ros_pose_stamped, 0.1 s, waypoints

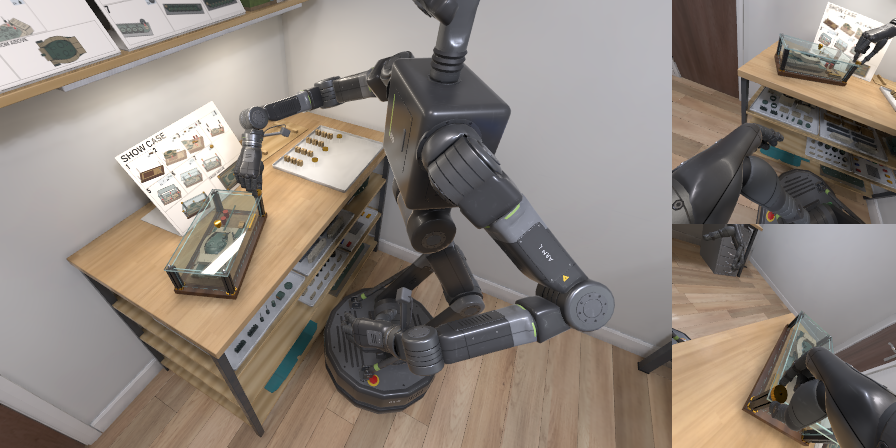R 450 -178 127, 2 3 -100, 21 98 4, 14, tips 16 26 125, 15 65 126, 7 45 69, -10 41 63, -21 41 56. L 153 258 55, -21 -72 -66, -97 9 21, 96, tips 15 12 123, 21 -106 124, 4 -106 125, -13 -107 122, -28 -104 102. Base. Camera 286 685 804, -8 -71 -70, -99 10 1
right_pose: {position: {x: 0.4503, y: -0.1783, z: 0.1271}, orientation: {x: 0.107, y: 0.994, z: 0.017, w: 0.009}}
right_gripper: {position: 0.0143}
right_thumb: {thumb_x: 0.0163, thumb_y: 0.0258, thumb_z: 0.1247}
right_index: {index_x: 0.0154, index_y: 0.0652, index_z: 0.1258}
right_middle: {middle_x: 0.0066, middle_y: 0.0449, middle_z: 0.0695}
right_ring: {ring_x: -0.0097, ring_y: 0.0407, ring_z: 0.0628}
right_little: {little_x: -0.0215, little_y: 0.0408, little_z: 0.0564}
left_pose: {position: {x: 0.1529, y: 0.2578, z: 0.0546}, orientation: {x: 0.644, y: -0.643, z: 0.200, w: 0.363}}
left_gripper: {position: 0.0960}
left_thumb: {thumb_x: 0.0151, thumb_y: 0.0120, thumb_z: 0.1231}
left_index: {index_x: 0.0211, index_y: -0.1057, index_z: 0.1242}
left_middle: {middle_x: 0.0040, middle_y: -0.1062, middle_z: 0.1253}
left_ring: {ring_x: -0.0125, ring_y: -0.1069, ring_z: 0.1215}
left_little: {little_x: -0.0281, little_y: -0.1044, little_z: 0.1022}
base: {forward: 0.0000, left: 0.0000, turn_left: 0.000}

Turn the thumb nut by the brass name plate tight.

right_pose: {position: {x: 0.4504, y: -0.1783, z: 0.1279}, orientation: {x: 0.108, y: 0.994, z: 0.017, w: 0.009}}
right_gripper: {position: 0.0159}
right_thumb: {thumb_x: 0.0046, thumb_y: 0.0258, thumb_z: 0.1247}
right_index: {index_x: 0.0254, index_y: 0.0653, index_z: 0.1258}
right_middle: {middle_x: 0.0065, middle_y: 0.0448, middle_z: 0.0686}
right_ring: {ring_x: -0.0098, ring_y: 0.0408, ring_z: 0.0625}
right_little: {little_x: -0.0210, little_y: 0.0407, little_z: 0.0549}
left_pose: {position: {x: 0.1534, y: 0.2583, z: 0.0544}, orientation: {x: 0.644, y: -0.644, z: 0.200, w: 0.361}}
